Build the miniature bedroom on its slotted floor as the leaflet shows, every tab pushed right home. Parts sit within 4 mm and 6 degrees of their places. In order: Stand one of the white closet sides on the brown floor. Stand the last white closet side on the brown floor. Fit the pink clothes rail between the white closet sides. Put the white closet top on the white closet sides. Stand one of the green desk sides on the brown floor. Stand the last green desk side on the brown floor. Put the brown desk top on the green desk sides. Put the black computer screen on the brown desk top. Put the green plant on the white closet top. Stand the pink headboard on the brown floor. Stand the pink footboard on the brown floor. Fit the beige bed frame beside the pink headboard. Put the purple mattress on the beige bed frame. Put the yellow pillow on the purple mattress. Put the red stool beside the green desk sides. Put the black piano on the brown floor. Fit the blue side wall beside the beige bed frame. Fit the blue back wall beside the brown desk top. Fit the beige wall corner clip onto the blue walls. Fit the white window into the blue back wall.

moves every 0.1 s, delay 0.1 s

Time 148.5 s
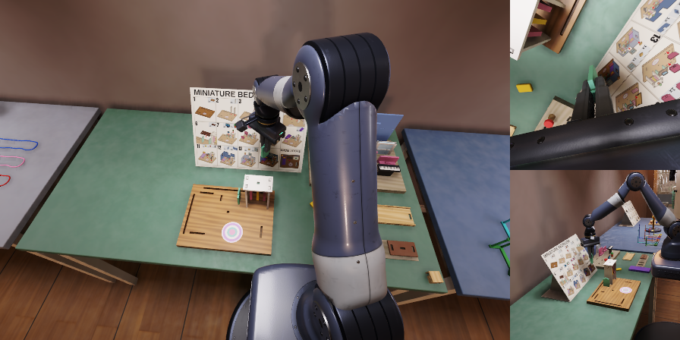C555 R501659376500600499424500565005e521547313 E505555

R449521474500479501500
R453523471500479501500
R457524467500479501500
R461525464500480501500
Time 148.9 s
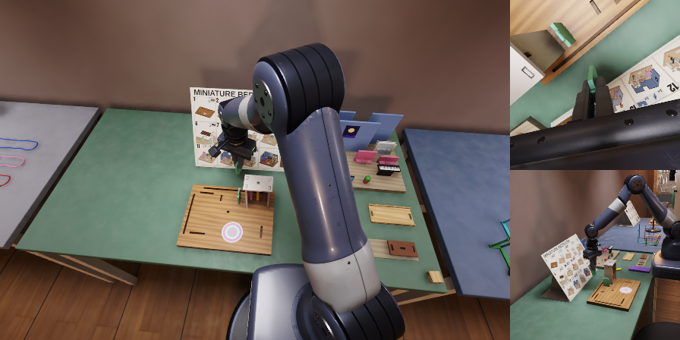C555 R480669364500600499407500538005e509550312 E505555

R469523466500482500500
R476521470500484500500
R485516478500488501500
R492512486500491501500
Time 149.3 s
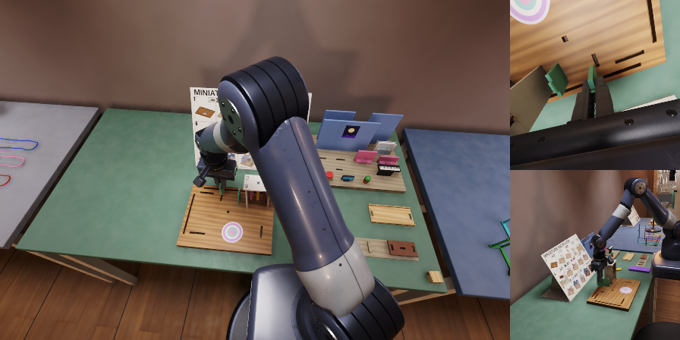C555 R468679352500600500401500515005e500553309 E505555

R497506493
hold
R501499499500500500500
hold
hold
